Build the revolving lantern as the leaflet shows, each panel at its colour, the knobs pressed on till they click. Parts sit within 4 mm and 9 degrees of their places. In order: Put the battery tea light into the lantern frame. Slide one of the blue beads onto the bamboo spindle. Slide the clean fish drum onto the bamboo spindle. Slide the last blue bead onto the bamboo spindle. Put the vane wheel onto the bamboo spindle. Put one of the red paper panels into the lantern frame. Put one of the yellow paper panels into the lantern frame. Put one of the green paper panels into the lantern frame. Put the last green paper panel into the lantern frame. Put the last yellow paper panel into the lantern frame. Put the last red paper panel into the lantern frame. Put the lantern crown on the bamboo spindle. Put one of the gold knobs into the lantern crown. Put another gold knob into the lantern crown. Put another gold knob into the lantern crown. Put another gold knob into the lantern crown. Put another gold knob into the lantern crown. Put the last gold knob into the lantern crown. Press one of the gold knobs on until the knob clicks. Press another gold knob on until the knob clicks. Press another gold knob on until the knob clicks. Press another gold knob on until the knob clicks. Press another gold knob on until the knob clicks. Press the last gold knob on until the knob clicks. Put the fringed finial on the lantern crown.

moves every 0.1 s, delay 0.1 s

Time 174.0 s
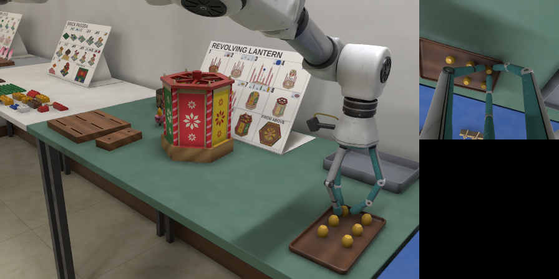C522 R571607429500600500581500558021t500483699i514508698m486508698e499494384

hold
hold
Rt500505500i496498500m504498500
hold
Rt500505500i496498500m504498500
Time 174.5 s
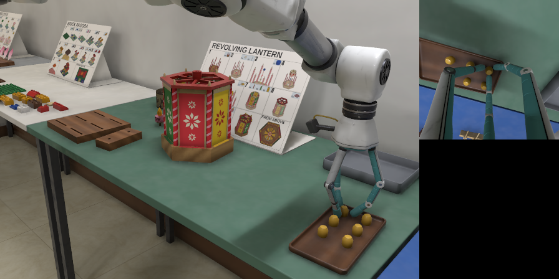C522 R571608429500600500581500558024t500482700i516509699m484509700e499494384

Rt500504498i495497498m506497498
Rt500505498i493496497m507496497
Rt500505498i493496497m507495497
R498495500i493496498
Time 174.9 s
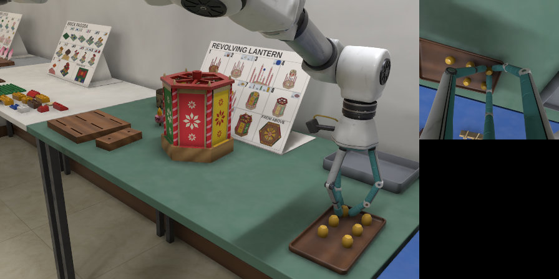C522 R571608429500600500581500558015t500486699i512507699m488507699e499494384

R497489501m507496498
R494480506i494496498
R488471514
R480464525
